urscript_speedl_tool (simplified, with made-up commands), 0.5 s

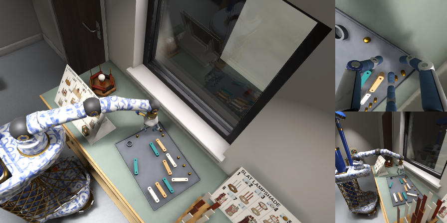R 87 1355 745, 0 100 1, 80 -1 60, 44, tips 0 -30 147, 26 15 147, -26 15 146. Base. Camera 1423, 13 83 54, 99 -15 0

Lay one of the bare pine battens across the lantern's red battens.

speedl(in_tool([0.000, 0.000, 0.000, 0.00, 0.00, 0.00]), a=5)
rq_move(177)
set_thumb([0.000, 0.000, 0.000])
set_index([0.000, 0.000, 0.000])
set_middle([0.000, 0.000, 0.000])
set_base([-0.002, -0.076, 0.000])
